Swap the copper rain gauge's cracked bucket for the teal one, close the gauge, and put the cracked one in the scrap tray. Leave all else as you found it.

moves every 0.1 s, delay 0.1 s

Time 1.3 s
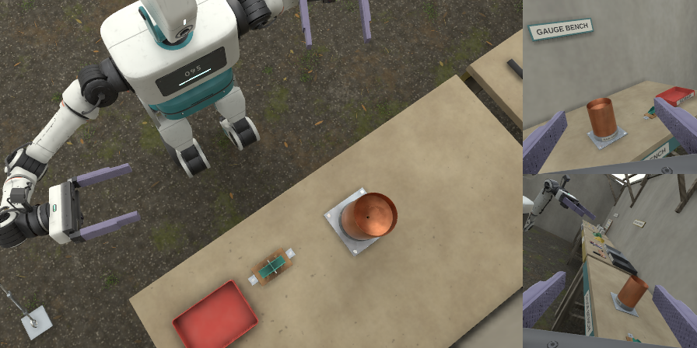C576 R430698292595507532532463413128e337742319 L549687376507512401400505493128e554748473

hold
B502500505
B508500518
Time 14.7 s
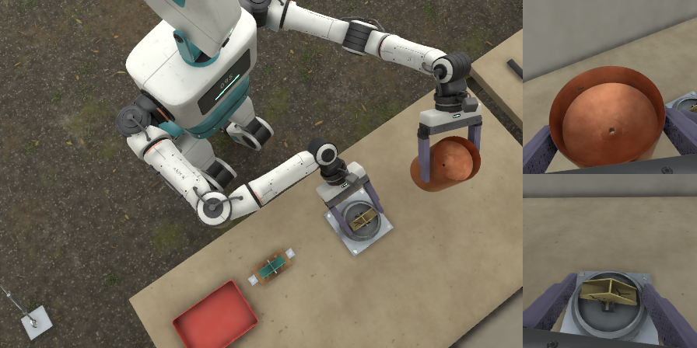C576 R575754277552561440418517445096e474718282 L622721303518562423403500477115e574723404

hold
R500495500
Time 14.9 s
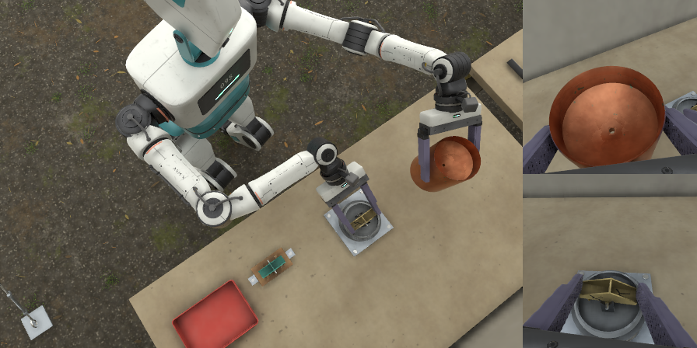C576 R575754277552561440418517445079e474718282 L622721303518562423403500477115e574723405

R500487500500500500497
R496482496500500501500
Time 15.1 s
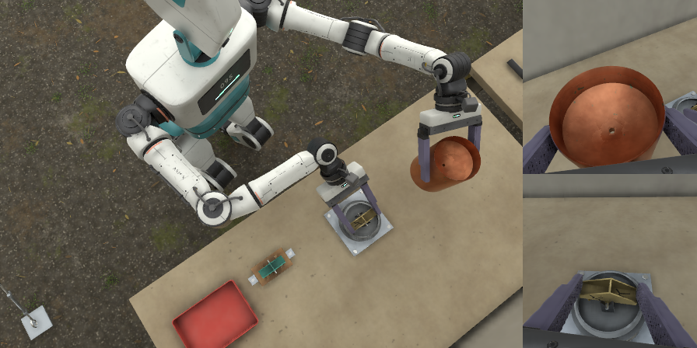C576 R575753277552561440418517445080e474718282 L622721303518562423403500477115e574723405

R490482488499500502500
R483487477498500502500
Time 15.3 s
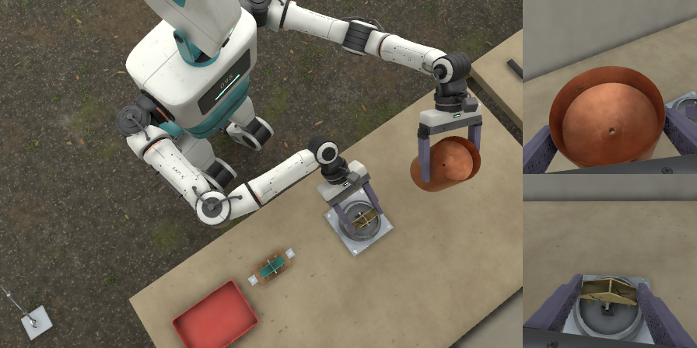C576 R575749276552561440418516445079e473716282 L622721303518562423403500477115e574723405

R475497467498500503500
R470505460498500504500
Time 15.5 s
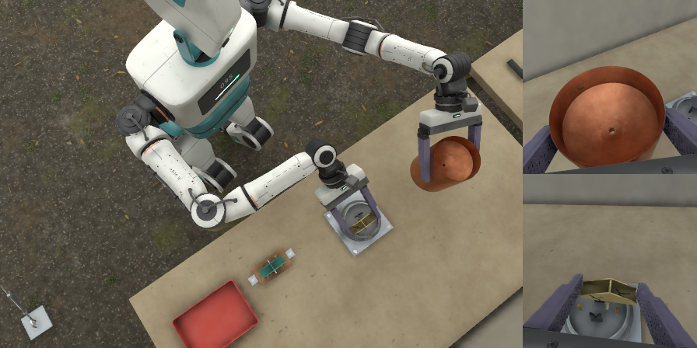C576 R571746271551561439418514445079e470714279 L622721303518562423403500477115e574723405

R469508459497500505500
R470507459497500505500
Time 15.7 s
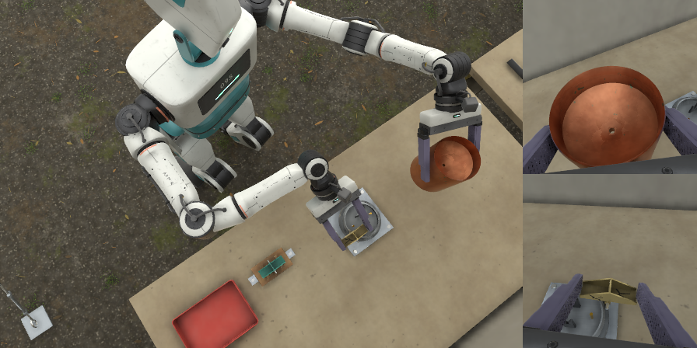C576 R564747262549562439417511445079e463715274 L622721303518562423403500477115e574723405

R470506459497500504500
R472511463497501504500e469502486
